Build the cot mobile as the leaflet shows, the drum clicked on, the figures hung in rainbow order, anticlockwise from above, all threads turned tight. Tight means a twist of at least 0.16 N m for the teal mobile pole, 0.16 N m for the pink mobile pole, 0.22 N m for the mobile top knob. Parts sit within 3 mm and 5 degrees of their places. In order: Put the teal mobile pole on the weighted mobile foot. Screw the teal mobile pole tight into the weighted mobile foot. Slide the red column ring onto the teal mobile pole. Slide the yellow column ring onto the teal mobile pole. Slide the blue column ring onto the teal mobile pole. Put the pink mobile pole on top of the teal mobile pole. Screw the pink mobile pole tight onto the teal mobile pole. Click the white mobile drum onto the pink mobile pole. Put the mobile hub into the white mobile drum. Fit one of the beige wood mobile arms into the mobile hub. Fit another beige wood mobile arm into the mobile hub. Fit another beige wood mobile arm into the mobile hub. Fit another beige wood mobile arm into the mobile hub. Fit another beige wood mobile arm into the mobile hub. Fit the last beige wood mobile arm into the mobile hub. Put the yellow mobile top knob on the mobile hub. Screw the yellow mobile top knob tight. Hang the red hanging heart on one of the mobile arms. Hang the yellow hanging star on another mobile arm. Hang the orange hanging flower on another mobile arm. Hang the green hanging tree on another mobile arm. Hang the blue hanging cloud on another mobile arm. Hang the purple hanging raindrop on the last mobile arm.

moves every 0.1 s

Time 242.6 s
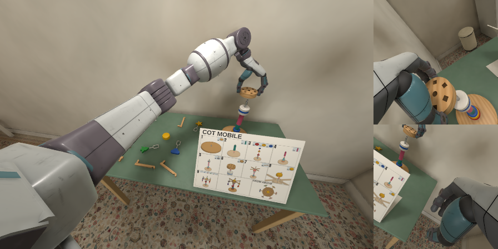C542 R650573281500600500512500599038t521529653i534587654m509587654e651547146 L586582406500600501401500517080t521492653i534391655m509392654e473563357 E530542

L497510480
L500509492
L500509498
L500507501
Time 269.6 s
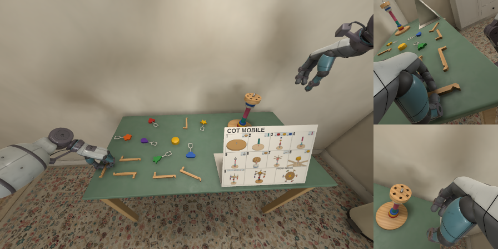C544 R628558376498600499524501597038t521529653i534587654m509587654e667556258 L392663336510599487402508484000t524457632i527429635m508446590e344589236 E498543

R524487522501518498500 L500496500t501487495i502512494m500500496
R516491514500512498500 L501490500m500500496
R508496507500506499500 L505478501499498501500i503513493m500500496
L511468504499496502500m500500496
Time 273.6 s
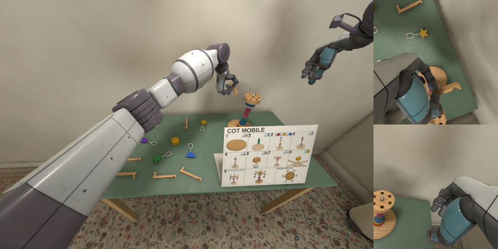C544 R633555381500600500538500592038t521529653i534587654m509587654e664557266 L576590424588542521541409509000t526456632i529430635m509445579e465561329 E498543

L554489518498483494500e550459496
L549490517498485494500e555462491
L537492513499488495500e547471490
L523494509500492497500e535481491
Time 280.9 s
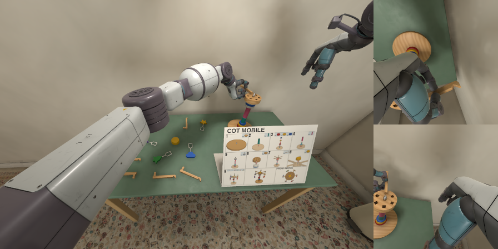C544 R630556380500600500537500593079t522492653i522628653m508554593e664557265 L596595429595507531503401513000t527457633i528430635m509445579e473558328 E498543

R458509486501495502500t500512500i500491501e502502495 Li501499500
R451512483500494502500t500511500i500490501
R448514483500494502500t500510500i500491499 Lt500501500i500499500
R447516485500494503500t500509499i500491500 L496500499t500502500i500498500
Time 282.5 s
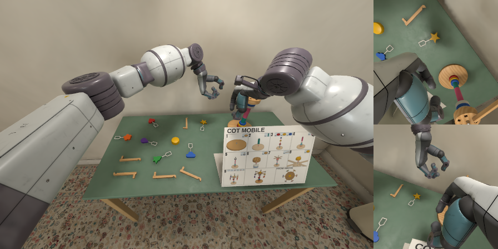C544 R552585358487599501511501599012t524535633i526580635m508554593e648580282 L551590412594532487533406506008t524462633i526421636m509446592e437547331 E498543

R454530485501497502500t500497500i500498500m500501500 L448490482503522512500e480480498
R455531484501497502500t500500501i500498500 L448490481504522512500e479480498
R456532483t500503501 L449490480505523512500e475479495
R457534482501498501500t500502500 L450491480506523512500e475481495
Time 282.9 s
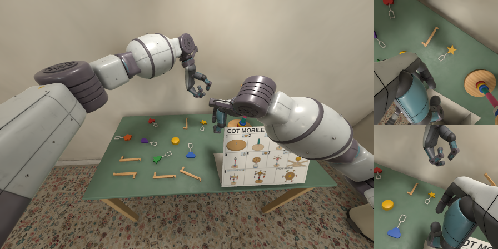C544 R532599350484599501507500600011t524535634i526579635m508555593e638591287 L527586403578550462549414486008t524462633i526421636m509446593e427540329 E498543

R458535482t500505498i501494498m500500498 L449491481507522511500e472481494
R459535481501499501500t500500499i500499500m501500500 L449490481508522511500e467481490
R460536480501499501500t500501500i500499500 L449490479508522510500e464481488
R462538479502499500500i500503501 L450491478509522510500
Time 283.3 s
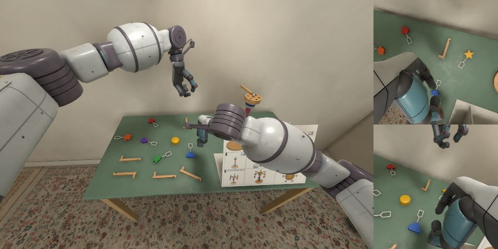C544 R515613343483599502506499600008t524538633i526577635m509555592e627602290 L506583394555565448553424462008t524462633i526421636m509446593e413532325 E498543

R463538479m500500501 L450490479510521509500
R464539478502499500500 L450490479510521508500
R465540477502499499500e474526495 L450492478510521507500e456486478
R466540477502500499500e474525494 L450491478511521507500e454486474
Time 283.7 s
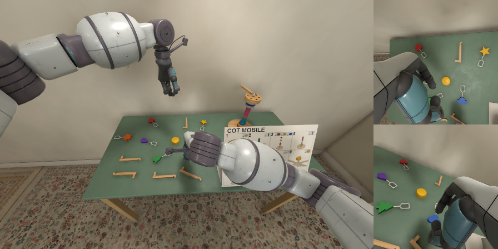C544 R500629334484599505504496600008t524538633i527578635m509555593e616614288 L485580385532578446546438437008t524462633i526421636m509446593e396527318 E498543

R467540476502501499500e473526492 L450491477512521506500e452489470
R470540476503501499500e474527490 L449492477513521505500e450494466
R473536478e477523490 L449492477513521504500e448497461
R480527483502500499500e483517492 L449492476513521503500e448500456
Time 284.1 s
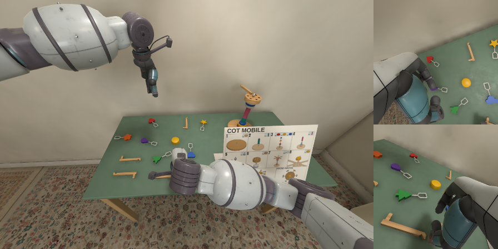C544 R488645325485599508505492600008t524538633i527578635m509555593e606625285 L463578376510589455528454415008t524462633i526421636m509446593e376524304 E498543

R488517489e489510495 L449492476514521502500e447503451
R495508495 L448492476514521501500e447506445
R498503498 L448493475514520500500e448510439
L447493475514520498500e451512433
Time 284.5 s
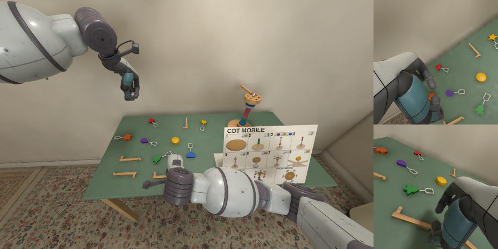C544 R485650322485598509505491599008t524538633i527578635m509555593e603627284 L442575367498596473501473404008t524462633i526421636m509446593e354526282 E498543

L447495475514520497500
L448493476514520496500
L452494478513518496500
L463496484510514497500
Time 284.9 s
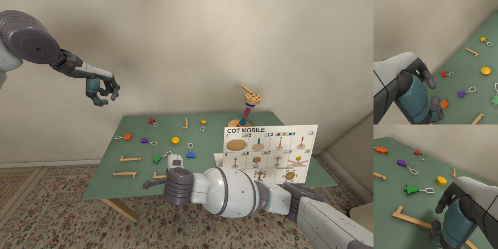C544 R485650322485599509505492600008t524538633i527578635m509555593e603627284 L421572358498600494473494404008t524462633i526421636m509446593e338533253 E498543

L476498490506509497500
L489499496503505498500
hold
hold
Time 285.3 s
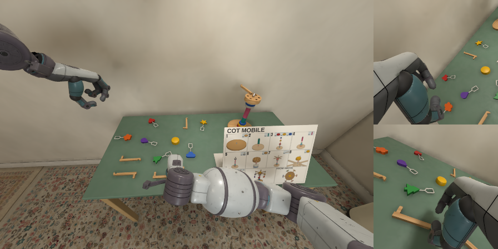C544 R485650322485599509505492600008t524538633i527578635m509555593e603627284 L415572356500600501465501406008t524462633i526421636m509446593e334535242 E498543

hold
hold
hold
R494507500
R486514501
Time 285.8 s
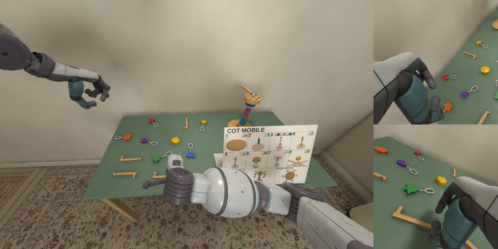C544 R484650322485599509505491600008t524538633i527578635m509555593e602628284 L415572356500600501465501406008t524462633i526421636m509446593e334535243 E498543

R479523500
R478526501e483510498
R485525500e489507497
R493519501e497504497
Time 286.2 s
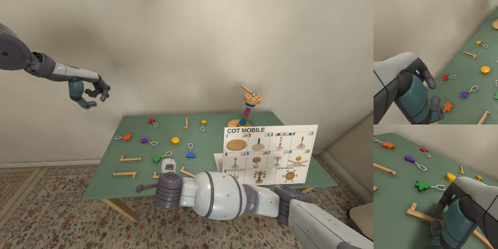C544 R476660322486599509505492600008t524538633i527578635m509555593e596631283 L415572356500600500465500406008t524462633i526421636m509446593e335535243 E498543

R499513499
R500508500
hold
hold
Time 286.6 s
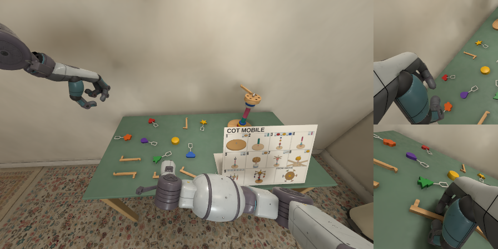C544 R476663322485599509505492600007t525539632i527578635m509555593e596632282 L415572356500600501465501406008t524462633i526421636m509446593e334535243 E498543

Rt499499502
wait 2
R501503501t500502501i500497500
R501502501t500503501i500495500
Rt500503501
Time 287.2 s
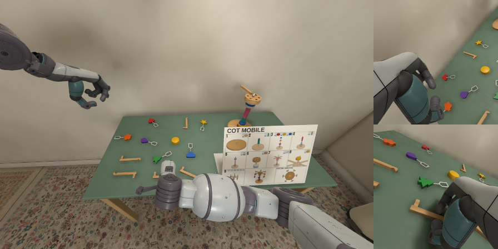C544 R476663322485599509505492600006t524540632i527577635m509555593e596632282 L415572356500600500465500406008t524462633i526421636m509446593e334535243 E498543

Rt500503501i501495500
Ri501495500
Rt500502500i501495500
Rt500501500i500498499
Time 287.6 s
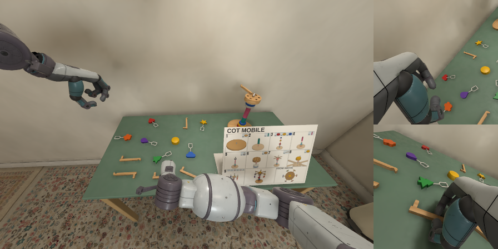C544 R476663322485599509505492600000t524542633i527571636m509555593e596632282 L415572356500600500465500406008t524462633i526421636m509446593e334535243 E498543

Rt501506497i501494496m500500496
Rt501511495i502490494
R500501500t501512495i502489494m500499496
R500497500t501513495i502488494m500500496
R500492501m500500496
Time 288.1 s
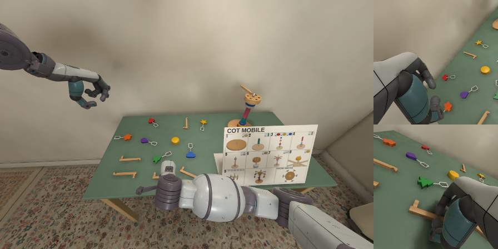C544 R476663322486599509505492600000t524543632i527571635m509554588e596632282 L415572356500600500465500406008t524462633i526421636m509446593e335535243 E498543

R502480503t501511495i502489494m500500496
R506469507499500499500t501507497i501492496m500500496e499490514
R514463515496501497500t501505498i501494497m500500496e502484520
R522464525493503496500i501493497m500500496e505480522
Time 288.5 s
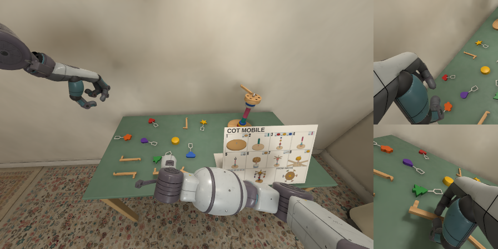C544 R478652325487599507505493600000t524543633i527571635m509554583e596629286 L415572356500600500465501406008t524462633i526421636m509446593e335535243 E498543

R529466531491504496500t501507497i502492496m500500497e508479520
R533468534490505496500t501506498i501493497m500501497e509479519
R535468534489507496500t501505498i501494497e509479518
R536467533489508496500t501507497i501493496m500501499e507479518
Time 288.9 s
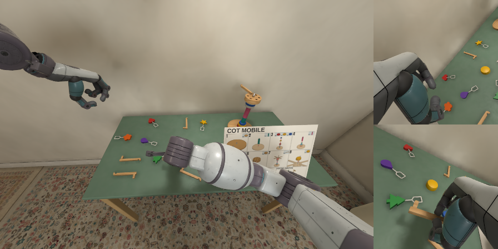C544 R491639337492600495513506599000t524543633i527570636m509555579e599621294 L415572356500600500465500406008t524462633i526421636m509446593e334535242 E498543

R536466531489509497500t501508496i502492495e508476519
R536466530489509497500t501510496i502490495e515463525
R537466529489510498500t501511495i502489494e524448529
R539465528489511498500t502512494i502488493e530438528
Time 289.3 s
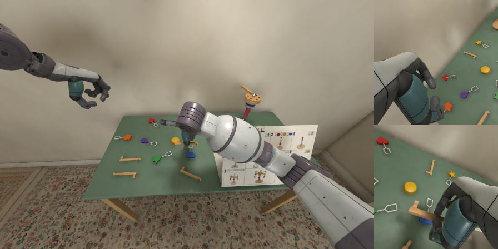C544 R506625349494598480525521594000t524543633i528570636m509556578e606606303 L415572356500600501465501406008t524462633i526421636m509446593e335535242 E498543

R540465525488513499500t502513494i502487493e533437522
R540464524488514500500e532435517
R541464523488514502500e533436510
R542464523489515503500e533437504
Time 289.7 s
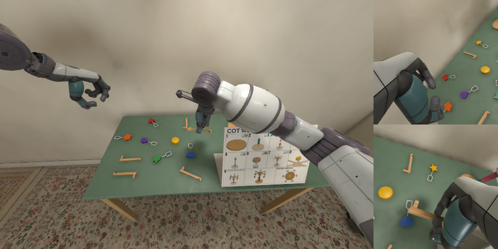C544 R522611358489593466542535583000t524543633i527570636m509556578e619581310 L415572356500600500465500406008t524462633i526421636m509446593e335535242 E498543

R544466522489516504500e533440498
R545467521488517505500e531442494
R546468519488518506500e530445489
R548468519489519507500e529448485
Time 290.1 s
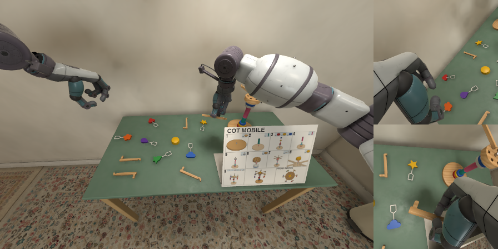C544 R539597366473586456557551564000t524543633i527570636m509556578e631557308 L415572356500600500465500406008t524462633i526421636m509446593e335535242 E498543

R549471518490520509500t502511494i502489493e528455481
R551474517490521510500t502512494i503488493e526473478
R553477517491521511500t502511494i502489493e524488477
R554481516492522513500t502510495i502490494e524498475
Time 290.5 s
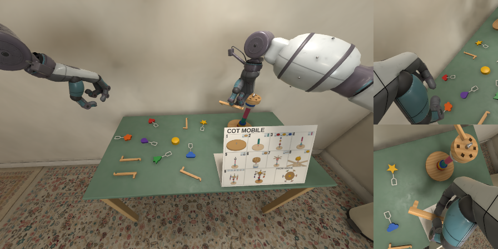C544 R559586373449574456564567538000t524543633i528570636m509556578e642545300 L415572356500600501465501406008t524462633i526421636m509446593e335535243 E498543

R556486516493523514500t501506498i500494497e523502475
R557489516494523515500t501505498e524504471
R557497515495523516500e523507470
R556503515497523517500t501506497e522509470
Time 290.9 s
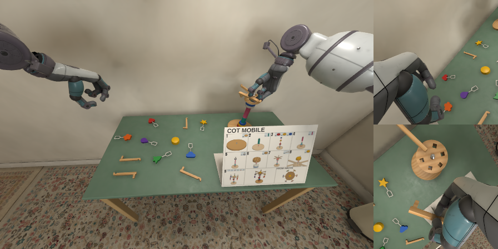C544 R580581380423557471556582511000t524543633i527570636m509556578e651546289 L415572356500600500465501406008t524462633i526421636m509446593e335535242 E498543

R553509515498522517500t501507497i501493496e520510470
R548514514499520516500t501508496i501492495
R535513510500514512500t501510496i502490495
R522509507501509508500t502509496i502491495
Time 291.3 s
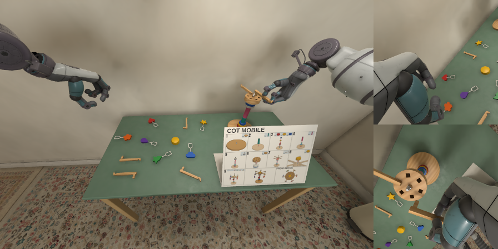C544 R599584387408538493538592497000t524543633i527570635m509556578e658550278 L415572356500600500465501406008t524462633i526421636m509446593e334535242 E498543

R509504503t502510496
Rt501506498i501494497
hold
hold
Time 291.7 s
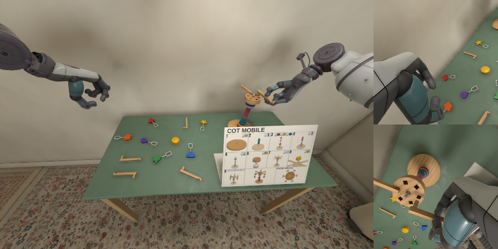C544 R601585388406535496535593496000t524543633i527570636m509556578e659551277 L415572356500600500465500406008t524462633i526421636m509446593e335535242 E498543

hold
R500501500
R500503500
R500505500500501500500
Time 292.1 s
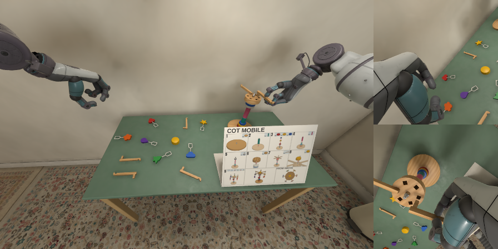C544 R601586388407535496536593496000t524543633i527570636m509556578e659551277 L415572356500600500465500406008t524462633i526421636m509446593e335535243 E498543

R500506500
R501506500
R501506500499500500500
R501506501
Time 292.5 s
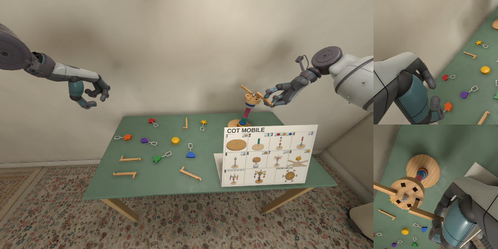C544 R601588388406535497535593495000t524543633i527570636m509556578e659552277 L415572356500600500465500406008t524462633i526421636m509446593e334535243 E498543

R500506501
R500505500
R500504499
R499503499
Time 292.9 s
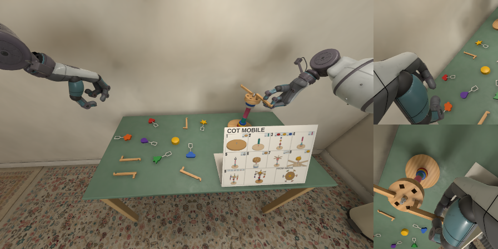C544 R601590388406535497535593495000t524543633i527570636m509556578e659552277 L415572356500600500465500406008t524462633i526421636m509446593e335535243 E498543

R498503500
R497502500500501500500
R497502500500502501500
R499502499499502504500
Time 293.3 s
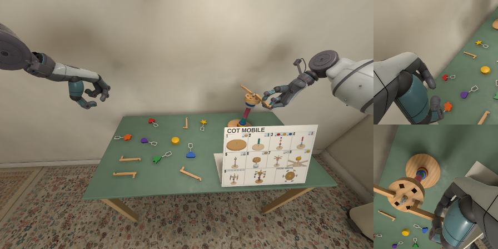C544 R600591388406534498534594494000t524543633i527570636m509556578e659553276 L415572356500600500465500406008t524462633i526421636m509446593e335535242 E498543

R501503500498502509500
R503504501498501513500
R504506501498500514500
R504507501498500513500
